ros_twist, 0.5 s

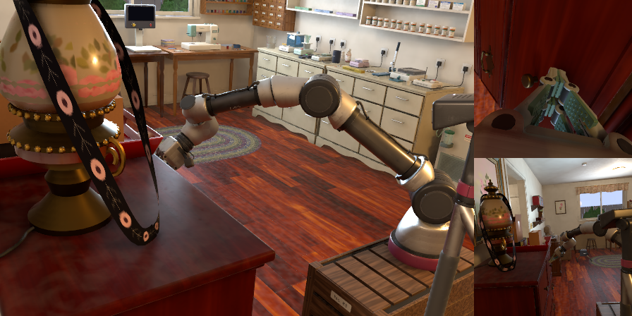R 807 550 996, 2 77 -64, -1 64 77, 0. Camera -382 1047 1579, 76 -53 -36, -55 -83 6

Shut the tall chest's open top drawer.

twist: {linear: {x: -0.008, y: -0.044, z: 0.039}, angular: {x: 0.06, y: -0.07, z: 0.05}}
gripper: {position: 0.000}
